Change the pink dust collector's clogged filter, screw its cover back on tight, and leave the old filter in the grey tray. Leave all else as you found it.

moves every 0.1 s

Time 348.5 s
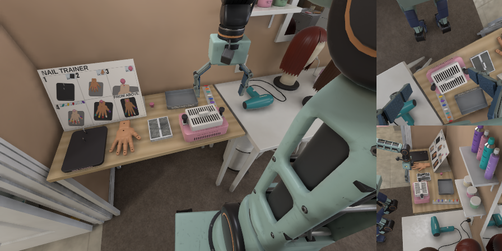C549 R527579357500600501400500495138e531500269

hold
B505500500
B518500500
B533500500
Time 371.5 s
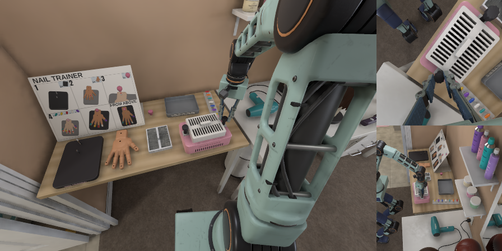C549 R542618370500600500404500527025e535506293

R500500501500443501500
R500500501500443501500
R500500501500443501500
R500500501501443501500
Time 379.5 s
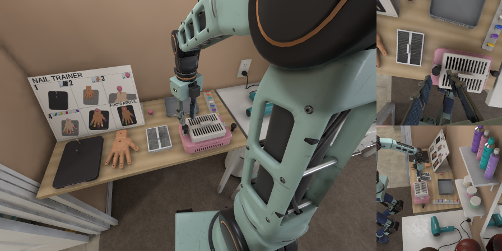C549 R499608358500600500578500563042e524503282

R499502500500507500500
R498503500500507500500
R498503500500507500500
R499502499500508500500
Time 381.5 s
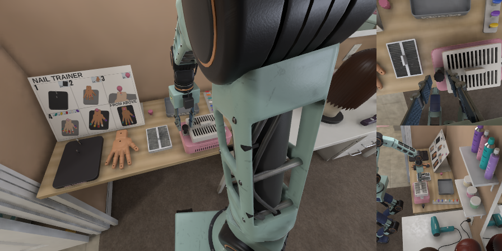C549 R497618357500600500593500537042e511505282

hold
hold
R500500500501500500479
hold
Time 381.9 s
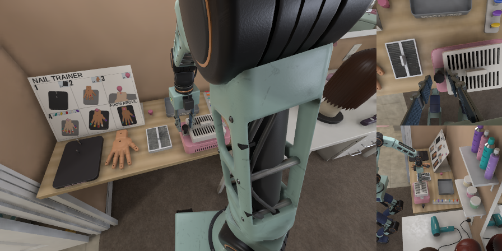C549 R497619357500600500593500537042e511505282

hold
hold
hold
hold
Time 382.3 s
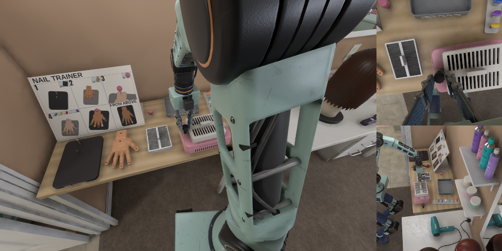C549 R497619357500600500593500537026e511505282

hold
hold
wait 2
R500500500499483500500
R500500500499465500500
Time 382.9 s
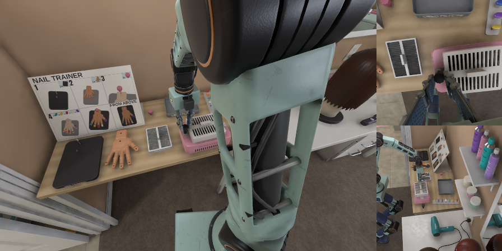C549 R497619357500600500589500546026e511505283

R500500500500454500500
R500500500500447501500
R500500500499444501500
R500500500499444501500
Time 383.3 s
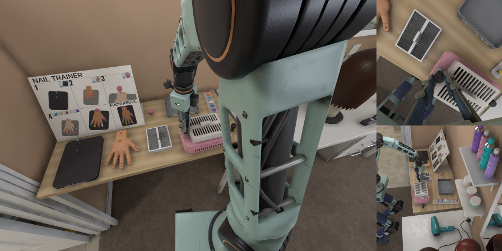C549 R497619357501600500533500595026e513505283

R500500500499444501500
R500500500499443501500
R500500500499443501500
R500500500499443500500
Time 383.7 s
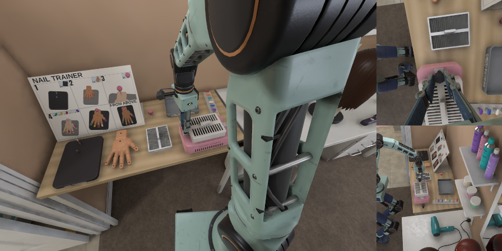C549 R497619357500600500450500587026e516504284

R500500500500444500500
R500500500500444500500
R500500500499443500500
R500500500499443501500
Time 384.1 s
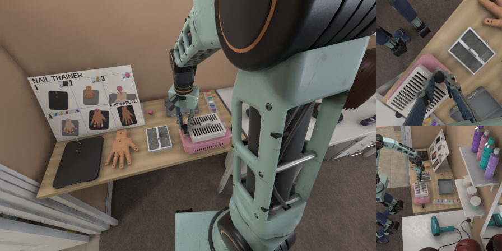C549 R497619357500600500402500520026e518504285

R500500500499444501500e501500500
R500500500500444501500
R500500500500444501500
R500500500500444501500
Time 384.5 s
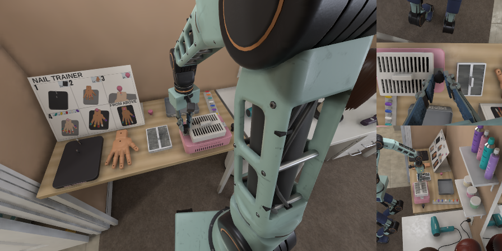C549 R497619357500600500420500440026e519504285

R500500500500443501500
R500500500499443501500
R500500500499444500500
R500500500500444500500
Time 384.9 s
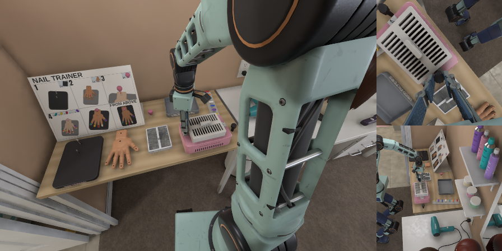C549 R497618357500600500493500400026e521504286

R500500500500444501500
R500500500499444501500
R500499500500444500500
R500499500500443500500
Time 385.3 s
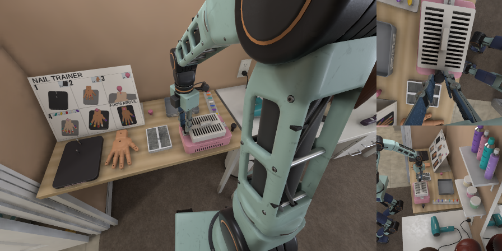C549 R497618357500600500570500429026e523504286

R500499500500443500500
R500499500500447501500
R500499500500462501500
R500499500500479500500
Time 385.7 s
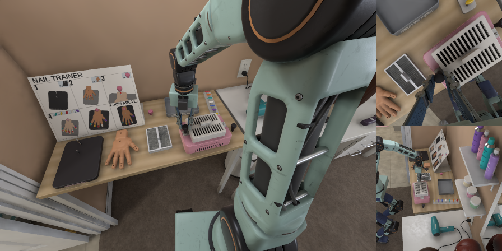C549 R497618357500600500600500494026e525504287

R500499500500487500500
R500499500500489500500
R500499500500489500500
R500499500500489500500
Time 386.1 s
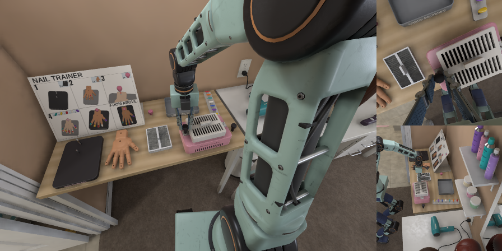C549 R497618357500600500599500513026e525504287

R500500500500488500500
R500500500500488500500
R500500500499489500500e513501506
R500500500499488500500e525503511
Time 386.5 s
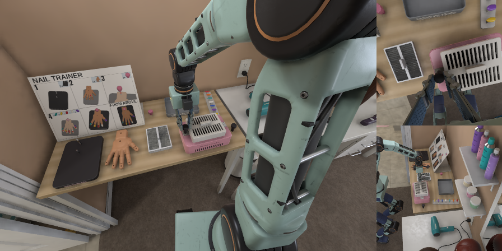C549 R497618357501600500595499530026e527504288

R500500500500487501500e531504513
R500500500500486501500e533506514
R500499500500486501510e533508515
R500499500500491501500
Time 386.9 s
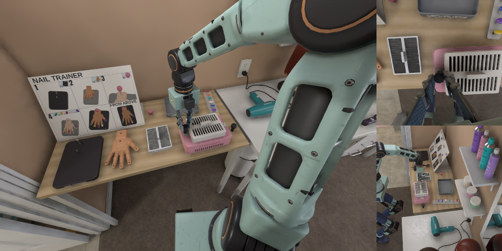C549 R497619357501600500587499549029e541507294

R499499500
hold
hold
hold
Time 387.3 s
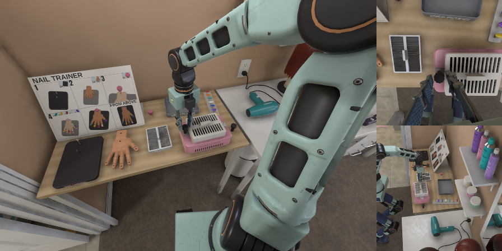C549 R497618357500600500586500551036e542507295

R500500500500516500500e507503504
R500500500500534500500
R501501500499546500500
R499500499500552500500
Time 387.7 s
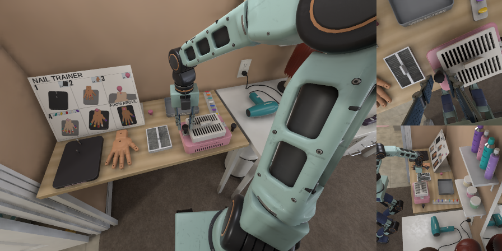C549 R497619357500600499600500501036e542507295

R500500500500556500500
R500500500500557499500
R500500500500556499500
R500500500500556499500
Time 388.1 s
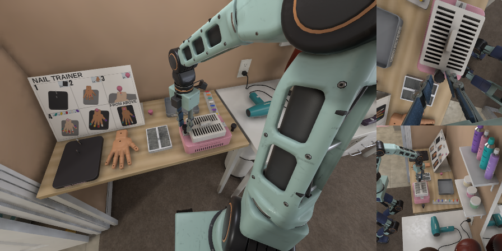C549 R497618357500600500566500425036e536506292

R500500500500556500500
R500500500500556500500
R500500499500556499500
R500500500500556499500
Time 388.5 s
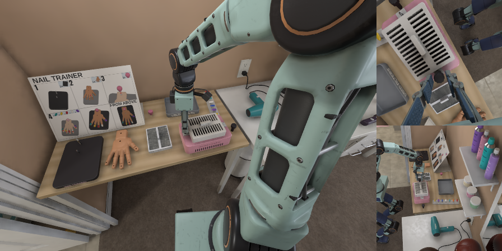C549 R497618357500600500488500401036e533505290

R500500501500557499500
R500500500500557500500
R500500500500556500500
R500500500500556499500
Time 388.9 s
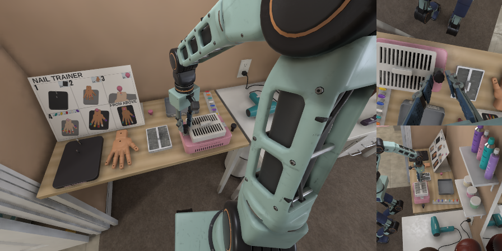C549 R497618357500600500417500444036e530505289

R500500500500556499500
R500500500500556500500
R500500500500556500500
R500500500500557499500
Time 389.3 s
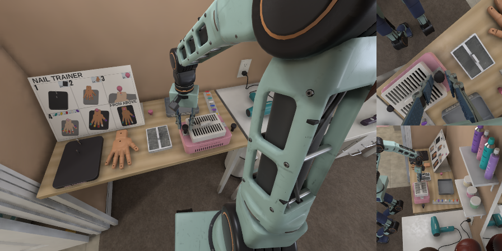C549 R497618357500600500403500525036e527504288

R499500500500556499500
R500500500500556499500
R500500500500557499500
R500500500501556500500
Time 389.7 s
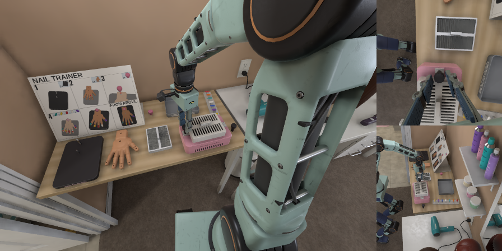C549 R497618357500600499455501589036e525504288

R500500500501556500500
R500500500500557499500
R500500500500556499500
R500500500500556500500
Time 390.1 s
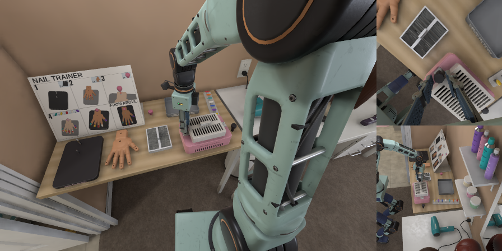C549 R497618357500600500537500593036e523504287

R500500500500557500500
R500500500500553499500
R500500500500537499500
R500500500500520500500
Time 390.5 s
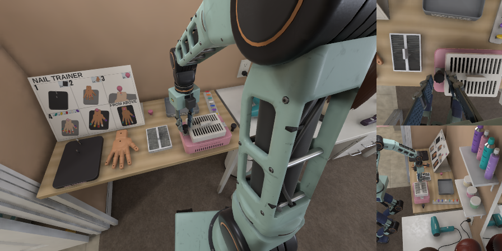C549 R497618357500600499586500551036e522504286

R500501500500512500500e494500498
R500501499500511499500e485501495
R499500499500509499485e482501493
hold
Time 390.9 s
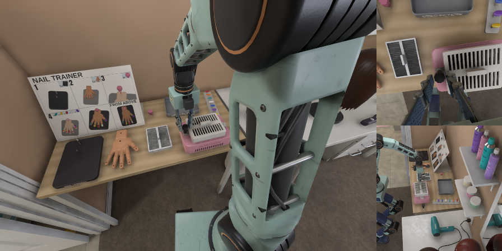C549 R497618357500600500593500538028e517504284

hold
R500500500
hold
hold
R500500500500484501500
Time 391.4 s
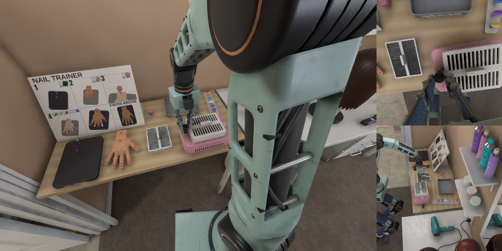C549 R497618357500600499593500538025e516504284

R500500500500466501500
R500500500500454501500
R500500500500447501500
R500500500500444501500
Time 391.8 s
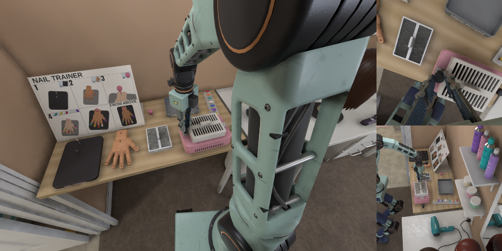C549 R497618357500600500552500586025e518504284

R500500500499444501500
R500500500499443501500
R500500500499444501500
R499500500499444500500
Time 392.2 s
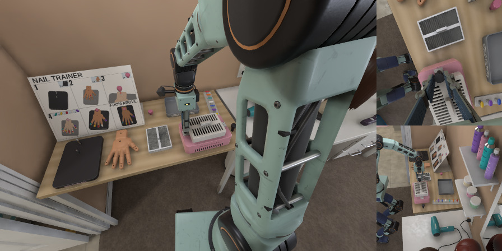C549 R497618357500600500469500595025e520504285

R499500500500444500500
R500500500499443501500
R500500500499443501500
R500500500500443500500
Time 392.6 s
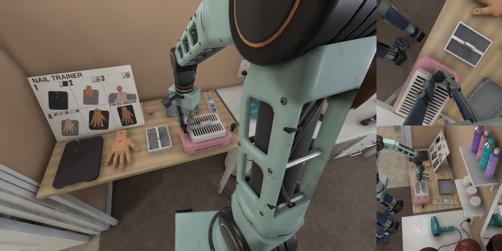C549 R497618357500600500409500541025e522504286

R500500499500443500500
R500499500500444501500
R500499500499444501500
R500499500500443501500
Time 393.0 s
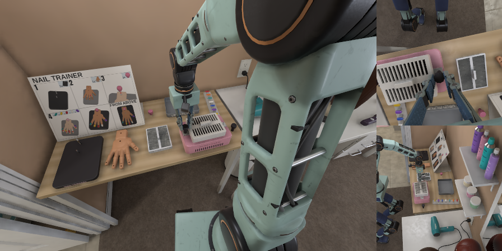C549 R497618357500600500409500458025e523504287

R500499500500443501500
R500499500500444501500
R500499500499444500500
R500499500500444500500
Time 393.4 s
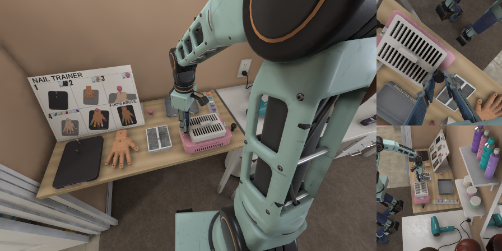C549 R497618357500600500472500404025e525504287

R500499500500444501500
R500499500500444501500
R500499500500443500500
R500499500500444500500
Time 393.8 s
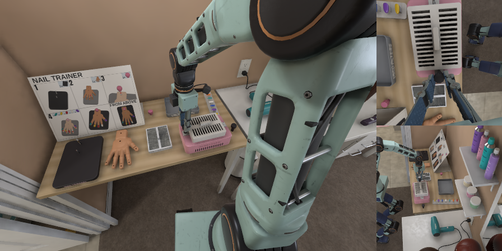C549 R497618357500600500554500416025e527504288

R500499500500444500500
R500499500500444501500
R500499501500445501500
R500499501500456500500
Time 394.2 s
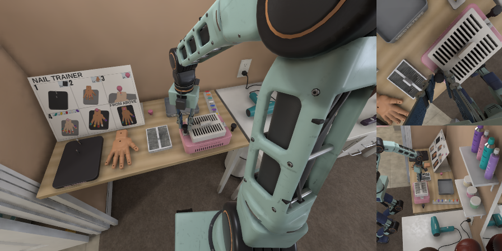C549 R497618357500600500599500483025e529504289

R500499501500468500500
R500499501500473501500e499499499
R500499500500474501500
R500500500500478500500e515502506
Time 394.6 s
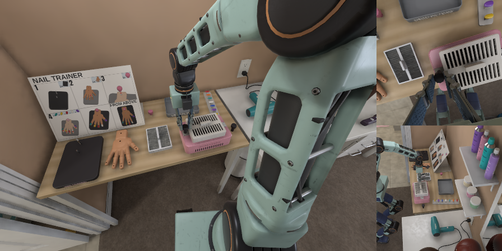C549 R497618357500600500596500528025e529505289

R500500500500482500500e529505512
R500499500500485501500e534507514
R500499501500487501510e530508513
R500499501500493501500
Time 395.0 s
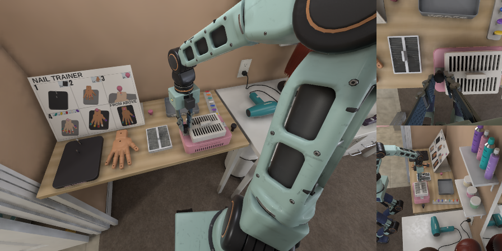C549 R497618357501600500587499550027e541507294

R500499500500498501500
R499500499
hold
hold
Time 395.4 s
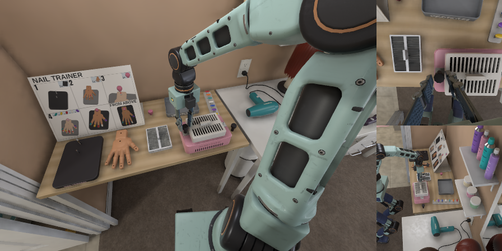C549 R497618357500600500586500552036e542507294

R500500500500517500500e506502504
R500500500500534500500
R500501500499546500500
R499500499499553500500
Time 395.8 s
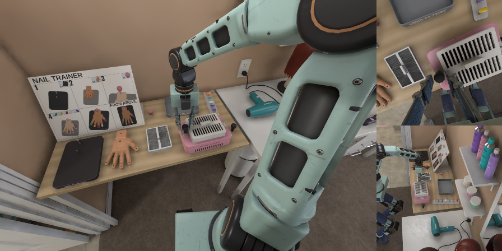C549 R497618357500600499600500500036e542507294

R500500500500556499500
R500500500500556499500
R500500500500556499500
R500500501500556499500
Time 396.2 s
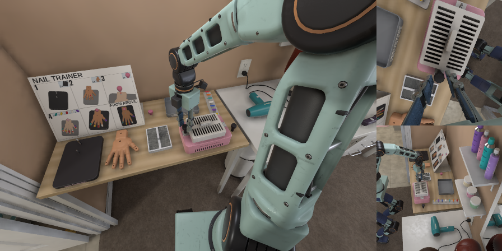C549 R497618357500600500567500426036e536506292

R500500500500557500500
R500500500500557500500
R500499500500556499500
R500500500500556499500
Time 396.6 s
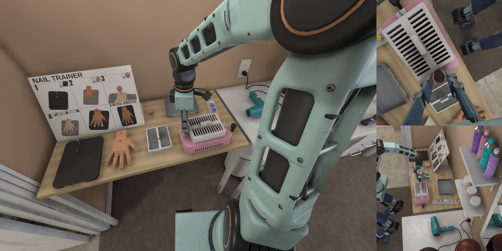C549 R497618357500600500488500401036e533505290

R500500500500556499500
R500500500500557499500
R500500500500557500500
R500500500500556500500
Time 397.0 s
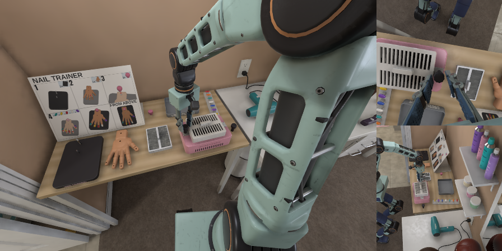C549 R497618357500600500417500444036e530505289

R500500500500556499500
R500500500500556499500
R500500500500556500500
R500500500500557500500
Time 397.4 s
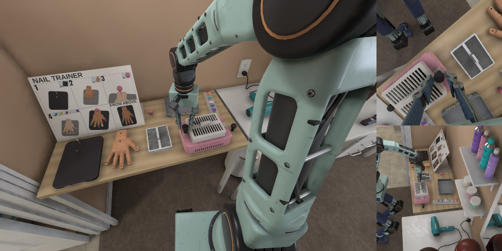C549 R497618357500600500403500525036e527504288

R500501500500556499500
R500500500500556499500
R500500500500556500500
R500500500500557500500
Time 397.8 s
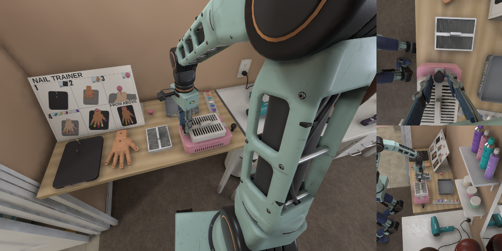C549 R497618357500600500455500589036e525504287

R500500500500556499500
R500500500500556499500
R500500500500557499500
R500500500500556499500
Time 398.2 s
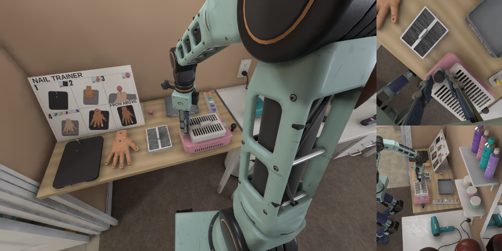C549 R497618357500600499538501593036e524504287

R500500500501557499500
R500500500501553499500
R500500500500537500500
R500500500500520500500
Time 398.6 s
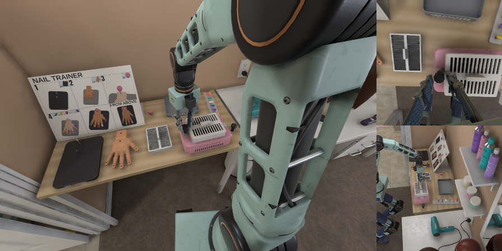C549 R497618357500600500586500551036e522504286

R500500500500512500500e495500498
R500501499500510500500e486501495
R500500500500509500486e482501494
hold
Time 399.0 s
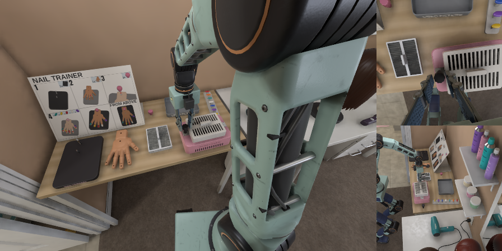C549 R497618357500600500593501538029e517504284

hold
hold
hold
hold
R500500500500484500500
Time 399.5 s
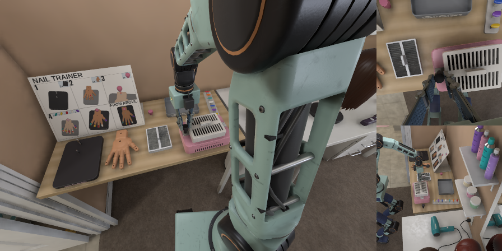C549 R497618357500600500593500538025e517504284

R500500500500466500500
R500500500500454500500
R500500500500447500500
R500500500500444501500
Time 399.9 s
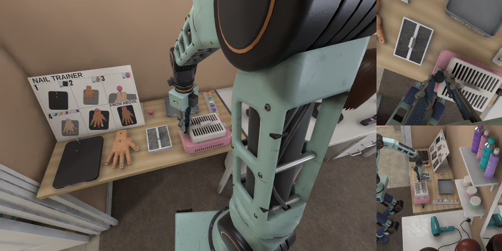C549 R497618357500600500552500586025e518504284

R500500500500444501500
R500500500500443501500
R500500500499444500500
R500500500499444500500
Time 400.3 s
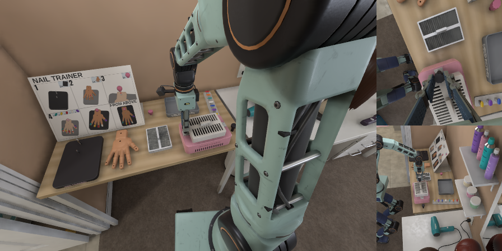C549 R497618357500600500470500595025e520504285

R500500500500444501500
R500500500500443501500
R500500500500443500500
R500500500500444500500
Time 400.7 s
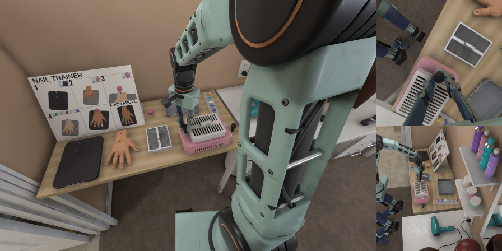C549 R497618357500600500408500540025e522504286

R500500500500444501500
R500500500499444501500
R500500500499443501500
R500500500500443501500
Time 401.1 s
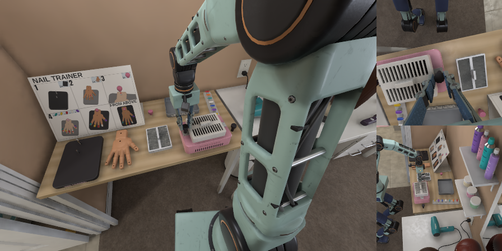C549 R497618357500600500409500458025e523504286

R500500500500443501500
R500500500500444501500
R500500500500444501500
R500500500500444501500
